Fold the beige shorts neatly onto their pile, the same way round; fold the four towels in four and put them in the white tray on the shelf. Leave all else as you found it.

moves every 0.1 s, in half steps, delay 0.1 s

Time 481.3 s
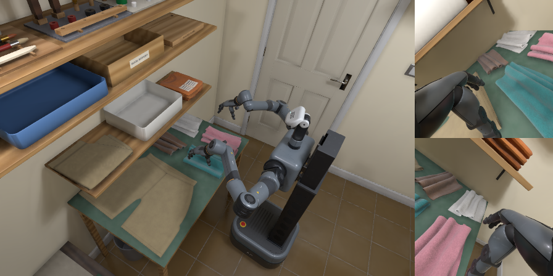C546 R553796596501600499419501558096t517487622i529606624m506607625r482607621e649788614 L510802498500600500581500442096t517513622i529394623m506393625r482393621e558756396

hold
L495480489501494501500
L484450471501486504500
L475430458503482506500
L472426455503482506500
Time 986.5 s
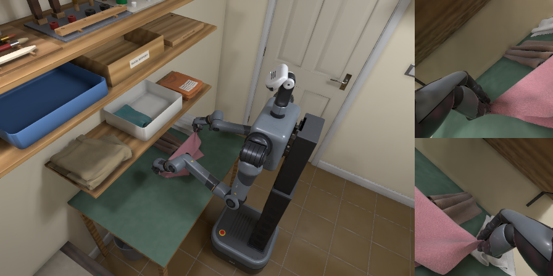C546 R501824580480598508410478538000t515536624i524552625m506552626r487548621e619785545 L450819487483598512581521445000t516464624i524448625m506449625r487452621e554785422

R489540500501504501500e490500501 L494508503504500504500e495496486
R490540501499506499500e490498510 L494508503503500506500e499498493
R493540501497506497500e486500505 L496506501503500506500
R496526501 L497504503
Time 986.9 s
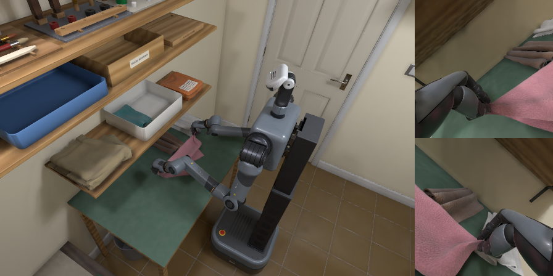C546 R499833581480598509411478541000t515536624i524552625m506552626r487548621e617785546 L449821487479597514580525445000t516464624i524448625m506449625r487452621e553784420

L500502500501500501500
hold
hold
hold
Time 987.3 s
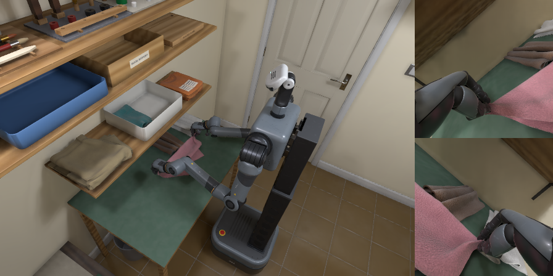C546 R499835581481598509412479542000t515536624i524552625m506552626r487548621e615785546 L449821487478596515579527445000t516464624i524448625m506449626r487452621e553785420

Rt506534484i498479490m500488494r500501501
R501500501t504519492i499493496m500500497r499510502
Rt502493499i501514500m500514499r498523502
R501498501t502478500i502524499m500525499r498525500
Rt502475500i502526499m500523499r498522499
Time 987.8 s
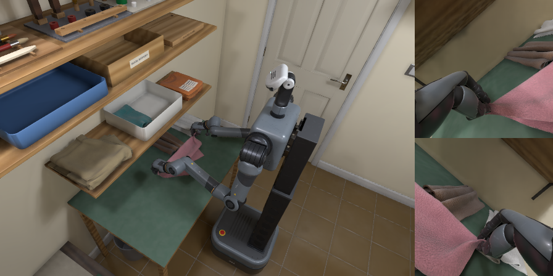C546 R499835581481598509412479542003t515536623i524555625m506556625r487557622e616785546 L449821487478596515579526445000t516464624i524448625m506449626r487452621e553785420

R501498501t501481500
Rt500494500i501507500m500506500
hold
R501498501501502499500
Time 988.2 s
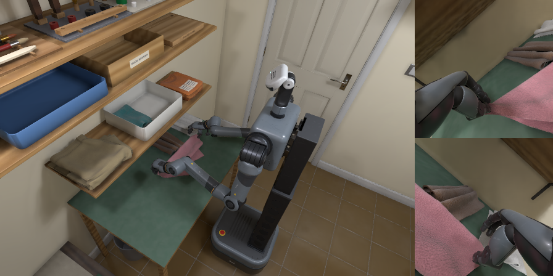C546 R499835581481598509412479542050t517513623i527580624m506579624r485578621e616785546 L449821487478596515579526445000t516464624i524448625m506449626r487452621e553785420

Rt500501500i500499500
R500500500500500500500
R500500500
R501498501
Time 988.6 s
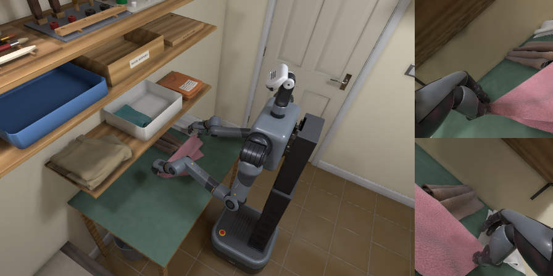C546 R499835582481598509412479542049t517514624i526579625m506580625r485579621e616785546 L449821487478596515579526445000t516464624i524448625m506449626r487452621e553785420

hold
hold
hold
R511472498499506496500
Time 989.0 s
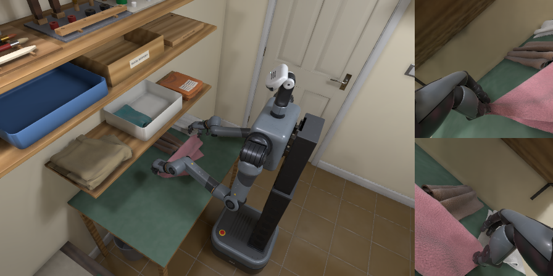C546 R499834582481598509412479542048t517514624i526579625m506580625r485579621e616785546 L449821487478596515579526445000t516464624i524448625m506449626r487452621e553785420

R523446492497510494500
R527450483497512494500 L500498500
R526468473497512494500e519500494
R523486460495512494500e520498501
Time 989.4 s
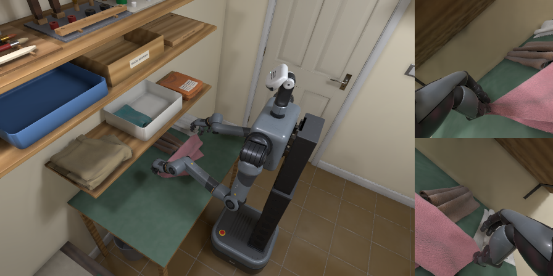C546 R504826579485599509414483549048t517514624i526579625m506580625r485579621e618785544 L449821487478596515579527445000t516464624i524448625m506449626r487452621e553785420

R520494448495510494500e515500489
R516496435496510493500e512502486
R512496428497512494500e506502489
R511498430497512494500e503500497
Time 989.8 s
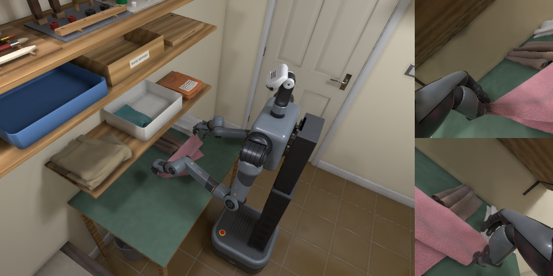C546 R508824567490599507418488556048t517514624i526579625m506580625r485579621e622785542 L449821487478596515579526445000t516464624i524448625m506449626r487452621e553784420

R509502434496510496500e497500497
R508510438496510496500e494500503
R505518441496512496500e489502500
R502526443496512496500e484500504
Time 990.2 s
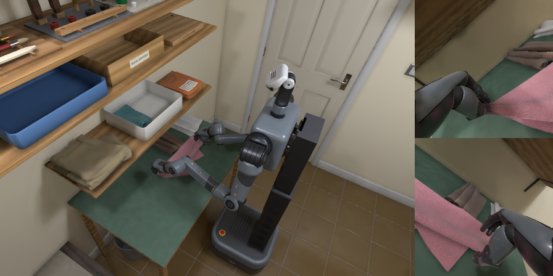C546 R510825553494600505423492563048t517514624i526579625m506580625r485579621e622785541 L449821487478596515579526445000t516464624i524448625m506449626r487452621e553784420

R500530445497512497500e483500499
R501522466
R500508489499502499500
hold
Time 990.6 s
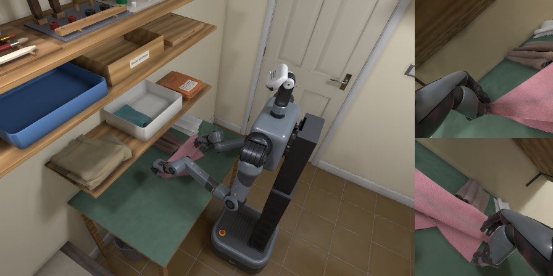C546 R511830544496600504428494569048t517514624i526579625m506580625r485579621e620786541 L448821487478596515579526445000t516464624i524448625m506449626r487452621e553784420

hold
hold
R503508489500504500500t500501500r500498500
R509518478500508500500t500505500i500497500m500498500e501500499
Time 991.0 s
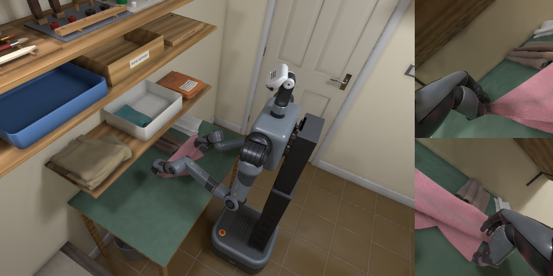C546 R511830544497600504428495569048t517514624i526579625m506580625r485579621e619786541 L449821487478596515579526445000t516464624i524448625m506449626r487452621e553784420

R509524478500510500500t500502500i500498500e498500507
R506524486500510500500t500505500i500497500e496500507
R500526492499508501500t500499500i500499500m500499500e493500501
R495528494499506501500t500499500i500501500e487498509
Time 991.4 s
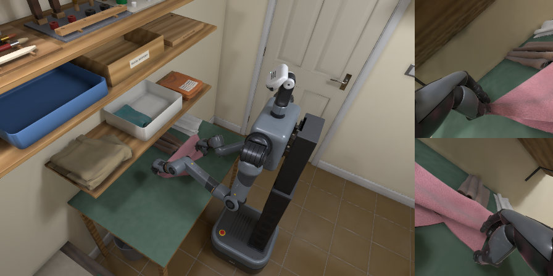C546 R512835540497600504433495574043t517518624i526576625m506578625r485577621e619786541 L449821487478596515579526445000t516464624i524448625m506449626r487452621e553784420

R490526501500504500500i500501500e481498521
R489522505e481498518
R493512507500502500500e490498510
R497504503
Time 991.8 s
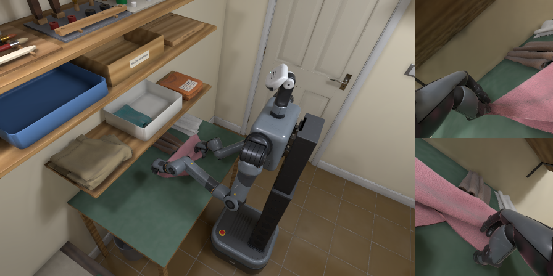C546 R510841540497600504435495576044t517516624i526577625m506577625r485577621e615785544 L448821487478596515579526445000t516464624i524448625m506449626r487452621e553785420

hold
hold
hold
R500502500
R500504500
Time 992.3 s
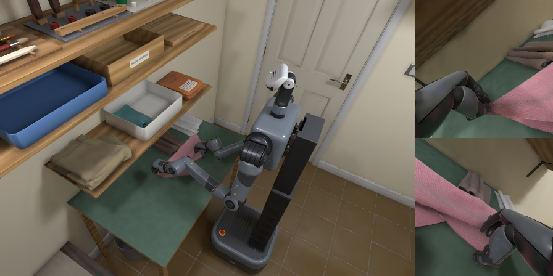C546 R510841540497600504435495576044t517516624i526577625m506577625r485577621e615785544 L449821487478596515579526445000t516464624i524448625m506449626r487452621e553784420

R500506500
R500506500
R500506500
R500506500
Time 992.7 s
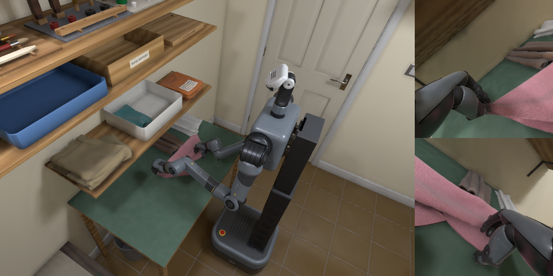C546 R510842540497600504435495576044t517516624i526577625m506577625r485577621e615785544 L449821487478596515579526445000t516464624i524448625m506449626r487452621e553784420

hold
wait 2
Rt500505500i500495500m500495500r501494500
hold
Ri500495500m500495500r501494500
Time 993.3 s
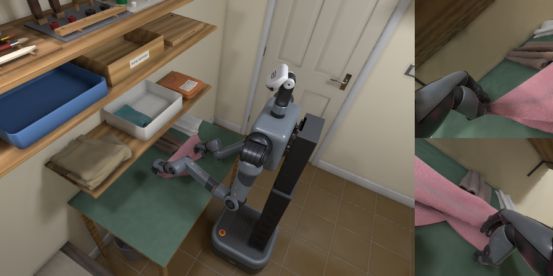C546 R510842540496600504435495576042t516517624i526575625m506576625r485574621e614785544 L449821487478596515579527445000t516464624i524448625m506449626r487452621e553784420

R501506501t501506500i500495500m500495500r501494500
Ri500495500m500495500r501494500
Rt501506500i499495500m500494500r501494500
Rt501507500i499494500m500494500r501494499
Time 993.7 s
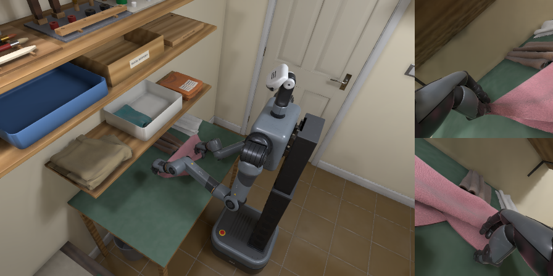C546 R510842540496600503435495576036t516518624i526570625m506571625r486567621e614785544 L449821487478596515579527445000t516464624i524448625m506449626r487452621e553784420

Ri499494500m500494500r501494499
R501504501t501508499i499494499m500494499r501494500
Rt501509499i499493499m500493499
R501506501t500508499i499493499m500493499r500495500
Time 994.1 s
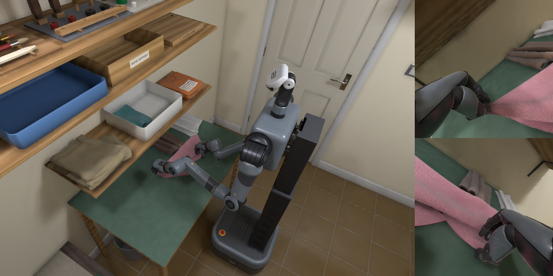C546 R510842540496600504435495576025t517524624i525564625m506565625r486560621e614785544 L449821487478596515579526445000t516464624i524448625m506449626r487452621e553784420

Rt500505500r501494500
Rt500505500i499494500m500494499
Rt500504500i499494500m500499499r500495500
Rt500505500r501494500
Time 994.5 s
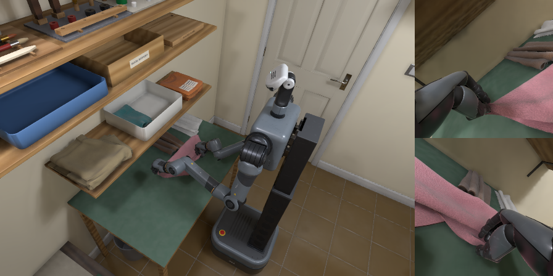C546 R510842540496600504435494576014t517530624i525560625m506561625r487554621e614785544 L449821487478596515579526445000t516464624i524448625m506449626r487452621e553784420

R504508499t500505500i500497499r501494500
Rt500505500
R504506499t500505500
Rt500505500
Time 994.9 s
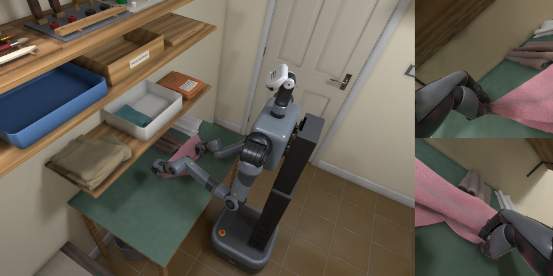C546 R510842540496600504435494576009t517535624i525560626m506562624r487548621e614785544 L449821487478596515579526445000t516464624i524448625m506449626r487452621e553784420

Rt500505500
Rt500505500
Rt500506500
R503508500t500506499
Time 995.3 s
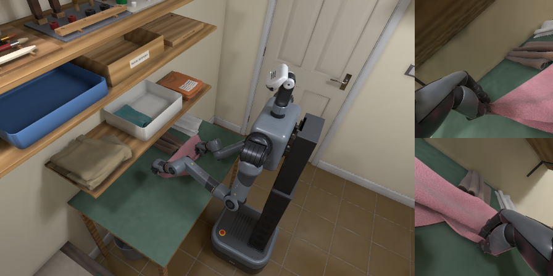C546 R510842540496600504435494576005t517539624i525561626m506562624r487547621e614785544 L449821487478596515579526445000t516464624i524448625m506449626r487452621e553784420

Ri500496499r499507500
R503506500t501515494i499489496m500496499r499506500
Rt503526488i498482493m500492497
Rt505533482i498477490m500490496
